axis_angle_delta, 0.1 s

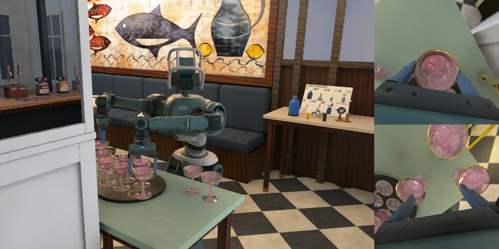R 396 -302 1009, 6 -2 -100, -46 -89 -1, 110. L 553 206 991, 16 18 -97, 74 -67 0, 94. Base. Camera 1434 1163 1512, -75 -61 -23, -63 77 2

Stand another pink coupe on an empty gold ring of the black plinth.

right position: -3.2 -5.3 -0.9; rotation: 0.13 0.46 0.88 4.8
left position: -1.8 -4.3 0.0; rotation: 0.04 0.02 1.00 7.4; gripper: 8.4
base: 0.0 0.0 0.0
